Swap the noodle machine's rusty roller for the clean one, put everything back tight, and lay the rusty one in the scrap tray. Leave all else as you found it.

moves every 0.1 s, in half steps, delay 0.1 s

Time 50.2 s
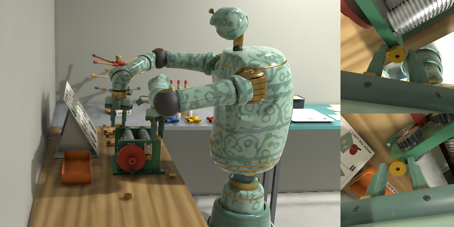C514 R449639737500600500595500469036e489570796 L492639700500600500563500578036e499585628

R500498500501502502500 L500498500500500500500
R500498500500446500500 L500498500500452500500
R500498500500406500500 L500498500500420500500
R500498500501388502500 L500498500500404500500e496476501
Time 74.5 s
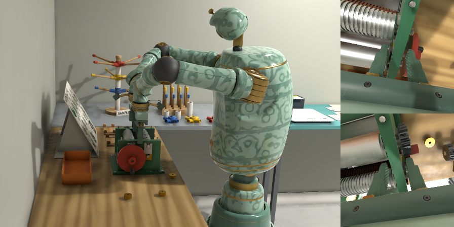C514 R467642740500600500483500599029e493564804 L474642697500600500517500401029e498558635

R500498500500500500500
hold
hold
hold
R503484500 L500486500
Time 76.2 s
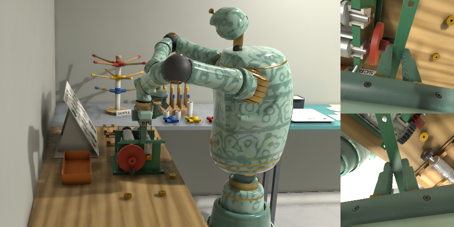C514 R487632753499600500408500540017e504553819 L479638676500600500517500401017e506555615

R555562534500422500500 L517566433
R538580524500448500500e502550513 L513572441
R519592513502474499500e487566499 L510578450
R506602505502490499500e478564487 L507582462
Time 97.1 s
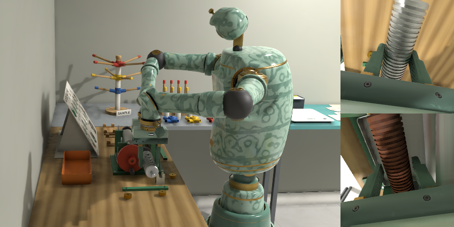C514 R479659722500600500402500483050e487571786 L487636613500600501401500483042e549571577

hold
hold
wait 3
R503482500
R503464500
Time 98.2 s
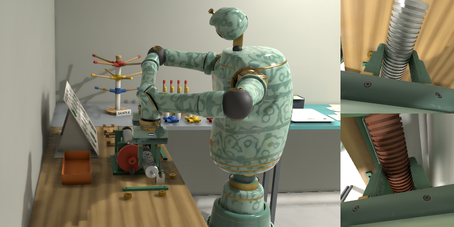C514 R479649722500600500402500483041e488565788 L487636613500600501401500483042e549571577

R492426516500522500500
R484444532500542500500
R474462549500566500500
R467474559500580500500
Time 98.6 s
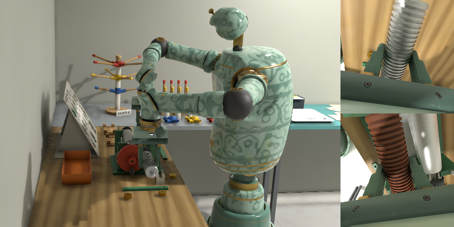C514 R477634725500600500400500499041e490556793 L487636613500600501401500483042e549571577

R463480564498586501500
R463486564500588500500
R463494564500590500500
R463500564500588500500
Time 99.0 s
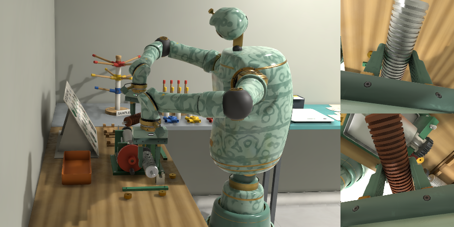C514 R469631738500600500419500558041e494557804 L487636613500600501401500483042e549571577

R466504565500588500500
R466506565500588500500
R466510565501588502500
R463516564500588500500
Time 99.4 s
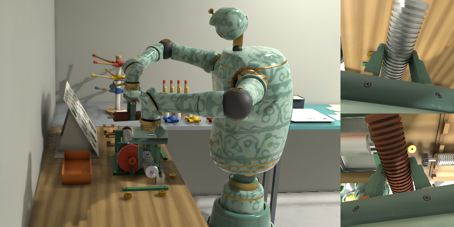C514 R461633752500600499472501596041e498561812 L487636613500600501401500483042e549571577

R463522564500588500500
R463526564500588500500
R465532563500588500500
R465538563500586500500
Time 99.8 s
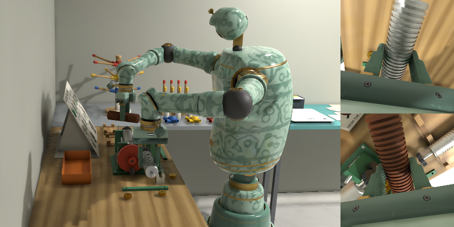C514 R453638766500600500537500593041e500566818 L487636613500600501401500483042e549571577

R465546563501586502500
R468550561501582502500e504530505
R476546548500566500500e499526498
R482534533500546500500e498522497
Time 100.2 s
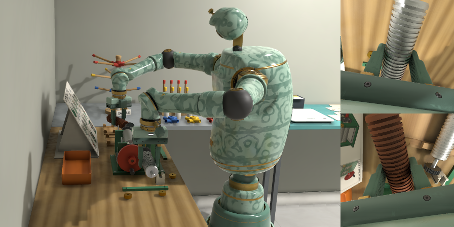C514 R445649779500600500585500552041e502574819 L487636613500600501401500483042e549571577

R492516516498524501500e499512498
hold
R503492500501500502500
hold
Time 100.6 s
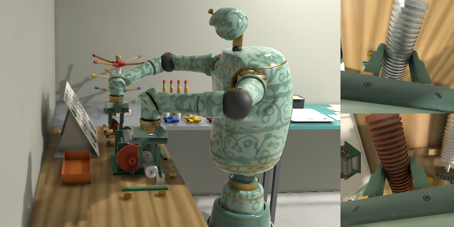C514 R442655784500600499595500532041e501577819 L486636613500600501401500483042e549571577

R502494499
hold
R499502508500504500500
R496510518500508500500
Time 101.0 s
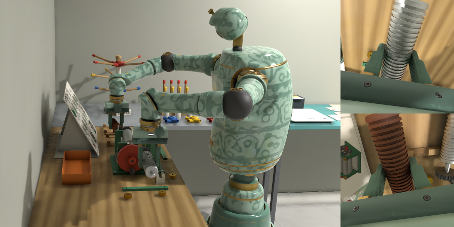C514 R442655783500600500595500533041e501577819 L486636613500600501401500483042e549571577

R492514526498510501500
R489514533498512501500
R487520539500516500500
R487526539500516500500
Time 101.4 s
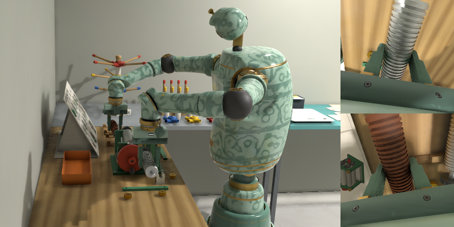C514 R440659789500600500597500526041e502579819 L486636613500600501401500483042e549571577

R491528524500510500500
R497528510
R501522502
R503514500
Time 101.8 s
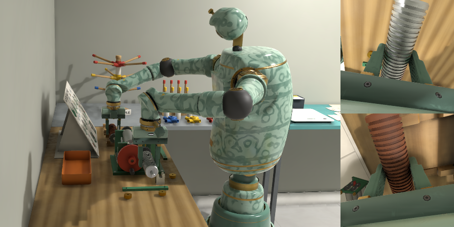C514 R438666794501600500598499518041e501584817 L486636613500600500401500483042e549571577

R503506500
R502504499
hold
R502502499498500501510
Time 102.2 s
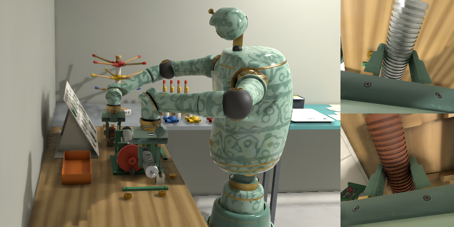C514 R438669794500600500598500518041e501585816 L487636613500600500401500483042e549571577

R502500499500500500509
R503500500500500500500
hold
hold
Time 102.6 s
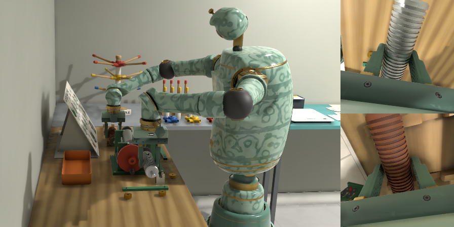C514 R438669794500600500598500518050e501586816 L487636613500600501401500483042e549571577

hold
hold
R501478502
R501456502
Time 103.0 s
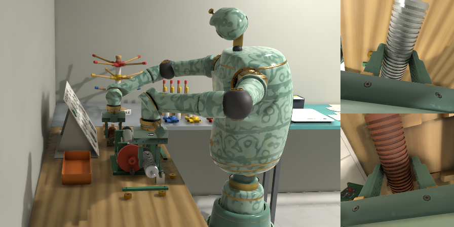C514 R438669794500600500598500518050e501586816 L487636613500600501401500483042e549571577

R507446502
R515450507
R532458513
R554468522
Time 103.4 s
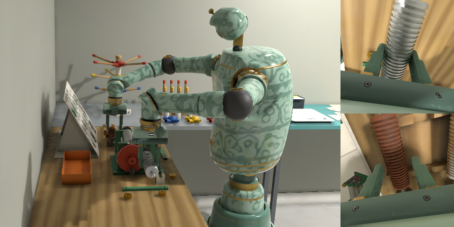C514 R440659795500600500598500518050e503580820 L487636613500600501401500483042e549571577

R573476531
R584482537
R587482538
R582482534
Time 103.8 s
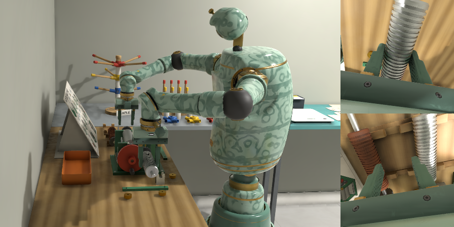C514 R455654801499600500598501517050e514576832 L487636613500600501401500483042e549571577

R563482525
R543484518
R523490511
R508496504
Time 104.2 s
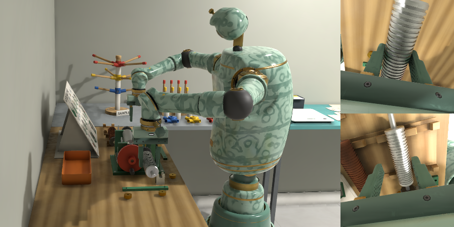C514 R467650806499600500598501517050e526574841 L487636613500600501401500483042e549571577

hold
hold
R504518489
R506538478
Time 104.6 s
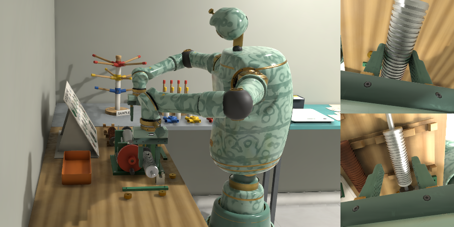C514 R467650806500600500598500517050e527574841 L487636613500600501401500483042e549571577

R507550470e479512488
R507554470e478512487
R505550479
R504546492
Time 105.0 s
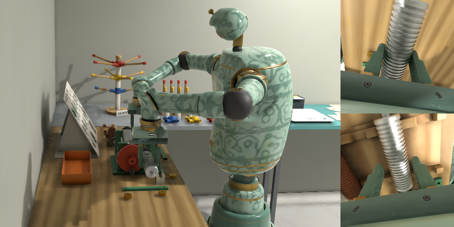C514 R469662800500600500598500518050e523577839 L487636613500600501401500483042e549571577

R503538500
R501526502
R500512500
hold
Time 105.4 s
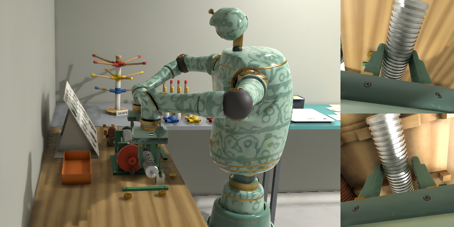C514 R469669800500600500598500517050e521580837 L487636613500600501401500483042e549571577

R501500502
R501500502500498500478
hold
hold
R503498500
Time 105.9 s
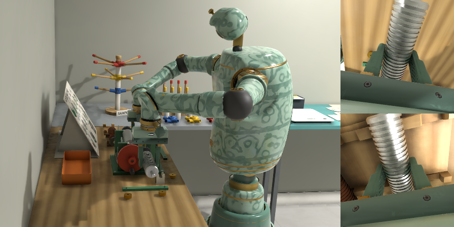C514 R469669800500600500598500518041e521581837 L487636613500600501401500483042e549571577

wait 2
R503482500
R502464499
R501442492500490500500
R503426478500476500500
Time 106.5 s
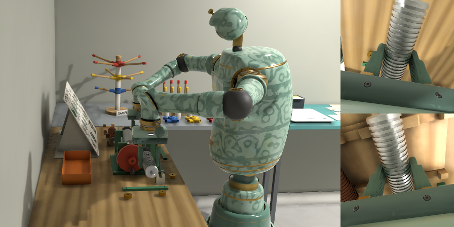C514 R469665800500600500598500519042e522579838 L486636613500600500401500483042e549571577

R507420455498450501500
R509424434498426501500
R510434423501414502500e471470481
R511442420501412502500e463468473
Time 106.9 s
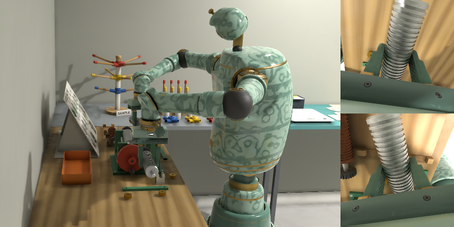C514 R470650789500600500582500557042e521574838 L487636613500600500401500483042e549571577

R512450422500412500500e459470468
R512456422499412498500e460472465 Le500494500
R512460422500412500500e460470462
R513462423498412501500
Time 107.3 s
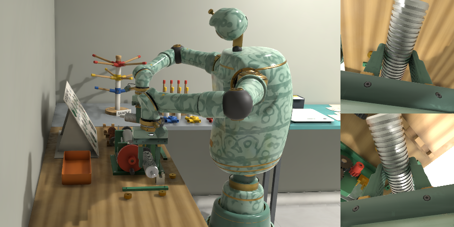C514 R472641773500600500530500595042e513568831 L486636613500600501401500483042e549571577

R513466423500412500500
R510468423500412500500
R510470423500412500500
R513474423498412501500
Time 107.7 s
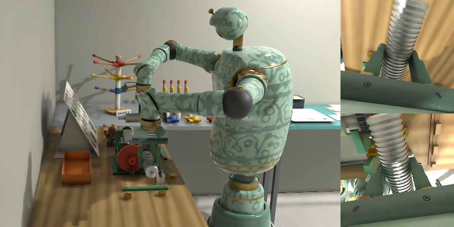C514 R474635756500600500464500593042e504562821 L487636613500600500401500483042e549571577

R511476424498412501500
R511480424500412500500
R513484423500412500500e469474431
R513488423498414501500
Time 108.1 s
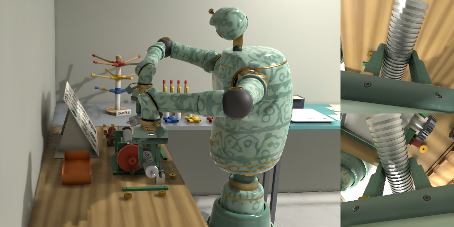C514 R477632740500600500415500552042e496558809 L487636613500600500401500483042e549571577

R511496427498416501500
R510506433500422500500
R508522450500440500500
R506536468500462500500
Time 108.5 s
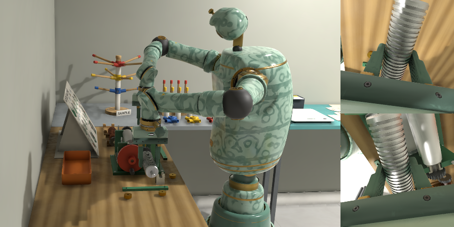C514 R479633725500600500400500495042e491555794 L487636613500600500401500483042e549571577

R505554486498482501500
R503568498
R502560503
R502542503
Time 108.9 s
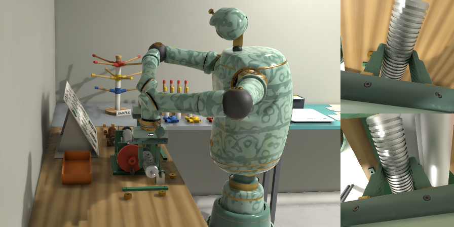C514 R479646722500600500402500483042e488562789 L487636613500600501401500483042e549571577

R501518502
hold
hold
hold
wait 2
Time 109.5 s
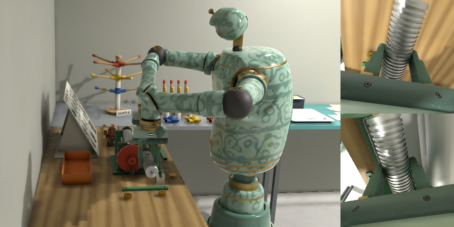C514 R479651722500600500401500483042e488566788 L487636613500600501401500483042e549571577

R503496500
R503500500
R503502500
R503504500
R503506500
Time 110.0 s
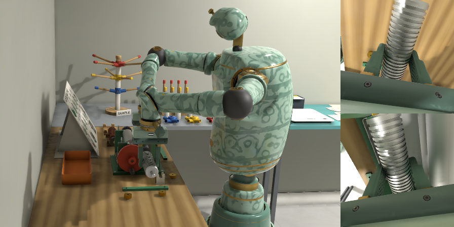C514 R479652722500600499401500483042e487567788 L487636613500600501401500483042e549571577

R503506500
R503506500
R501506502
R501506502
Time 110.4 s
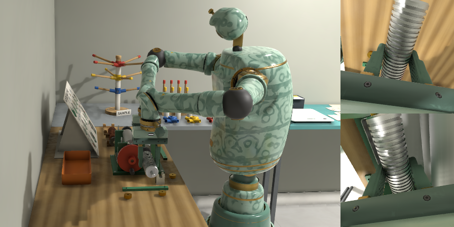C514 R479654722500600499401500483042e487569787 L487636613500600501401500483042e549571577

R503506500
R502506499
R502504499
R501504502
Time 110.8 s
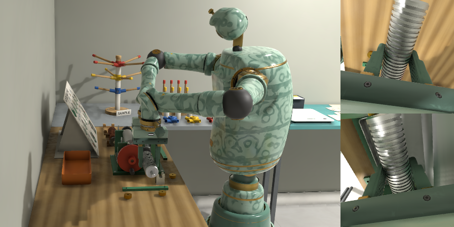C514 R479657721500600500401500483042e487570787 L487636613500600501401500483042e549571577

R501506502
R501506502
R503506500
hold
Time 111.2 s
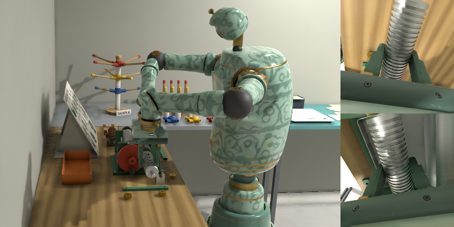C514 R479659722500600500402500483042e487572786 L487636613500600501401500483042e549571577

R501504502500500500510
R501504502500500500508
hold
hold
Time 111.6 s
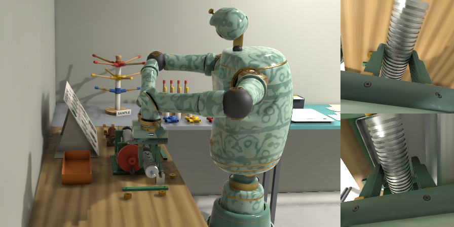C514 R479660721500600500402500483050e487572786 L487636613500600501401500483042e549571577

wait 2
R503476500
R503452500
R505434496500496500500
R508426487500488500492
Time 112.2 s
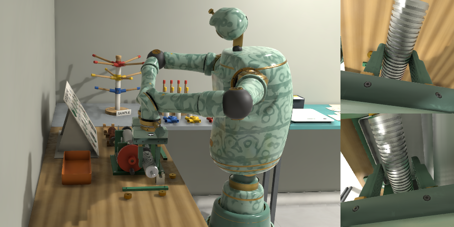C514 R479655722500600500401500483050e487569787 L487636613500600501401500483042e549571577

R515424467500468500500
R524426445500448500500
R529438429502434499500
R532454419502426499500
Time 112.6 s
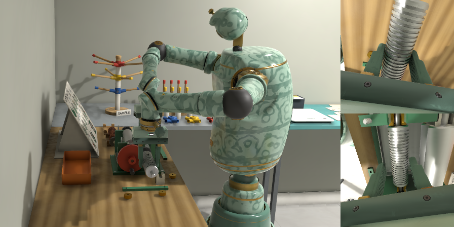C514 R482640715500600500408499462042e488559783 L487636613500600500401500483042e549571577

R536474414500420500500
R536492414500418500500
R536514414498420501500
R536536417498422501500
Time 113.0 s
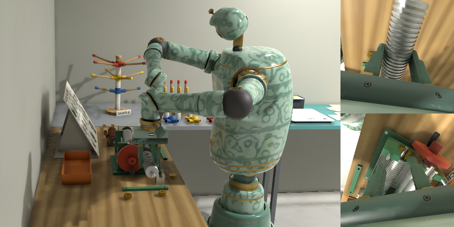C514 R489634697500600501443501418042e488555765 L487636613500600500401500483042e549571577

R531556425500430500500
R527568435500438500500
R522578446498448501500
R518580457498458501500
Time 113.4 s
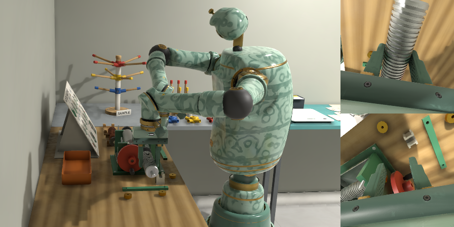C514 R496644681500600501492501400042e491562747 L487636613500600501401500483042e549571577

R513568471498470501500
R509548481498482501500
R504524492498490501500
hold
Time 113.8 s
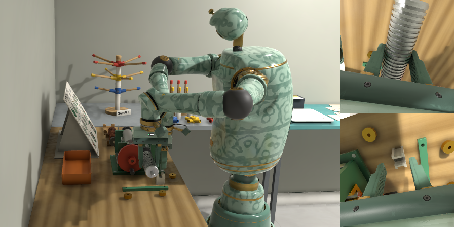C514 R499658673500600501516501401042e494572738 L487636613500600501401500483042e549571577

R501500502
hold
R501502502
R497516502
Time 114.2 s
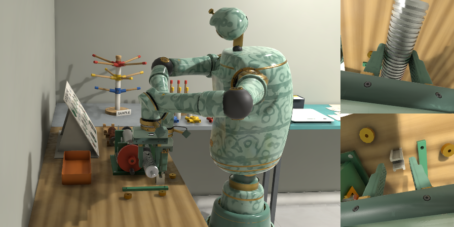C514 R499659673500600500518500402042e494572737 L487636613500600501401500483042e549571577

R494532502500502500500
R493540500e502540499
R494538499e502546503
R496530501
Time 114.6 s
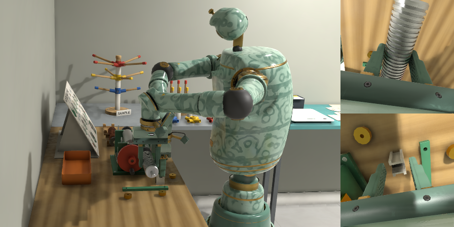C514 R497667673500600500517500401042e494577737 L487636613500600501401500483042e549571577

R498522501
R500514500
hold
hold
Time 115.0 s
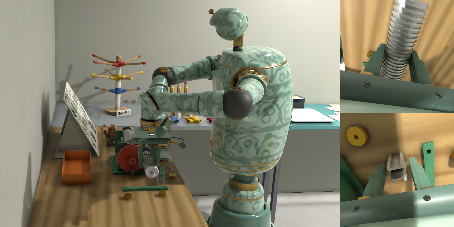C514 R497671673500600500517500401042e495583737 L487636613500600501401500483042e549571577

R501498502500500500470
hold
hold
hold
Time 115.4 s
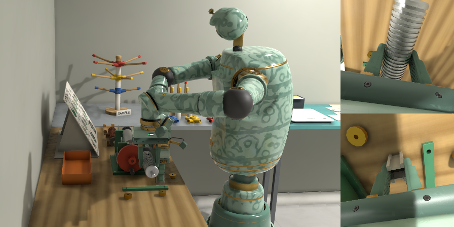C514 R497671673500600500517500401024e495583737 L487636613500600501401500483042e549571577

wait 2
R500484500
R500468503
R496450511
R493438520
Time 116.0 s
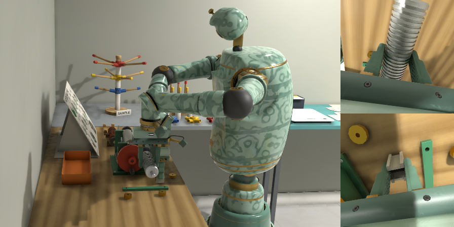C514 R496668673500600500517500401024e494580738 L487636613500600501401500483042e549571577

R486426535
R480418547
R476416555
R472420560
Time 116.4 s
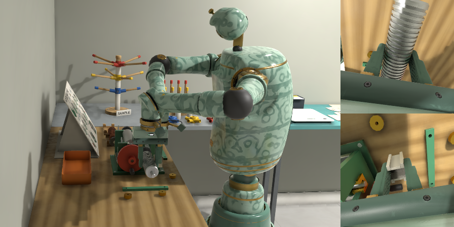C514 R493653679499600500517500401024e490569746 L487636613500600501401500483042e549571577

R470426564
R470434564
R473450557
R478472548
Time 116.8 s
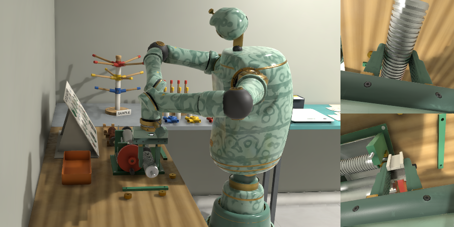C514 R487637692500600500517500401024e488557760 L487636613500600501401500483042e549571577

R487498532
R493514518
R498512507
hold
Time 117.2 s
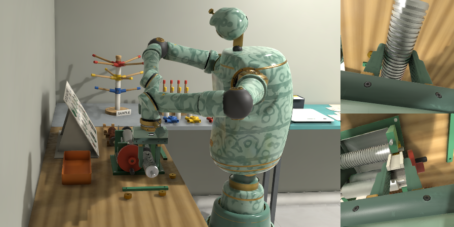C514 R483635699500600500517500401024e488555767 L487636613500600501401500483042e549571577

hold
R501500502
R501504502500498500500
R500506500
R500504500
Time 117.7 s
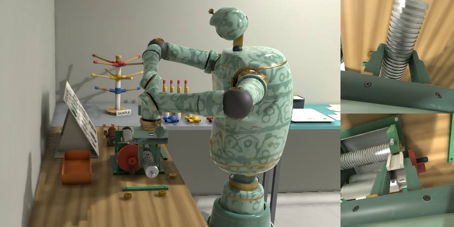C514 R483636699500600500517500402024e488556767 L487636613500600501401500483042e549571577

R501502502
R501504502
R501506502
R501506502
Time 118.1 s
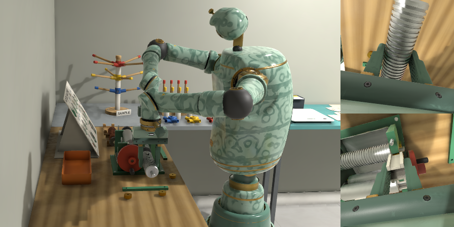C514 R483638699500600500518500402024e488557767 L487636613500600501401500483042e549571577

R501506502
R501506502
R501506502498500501500
R503506500
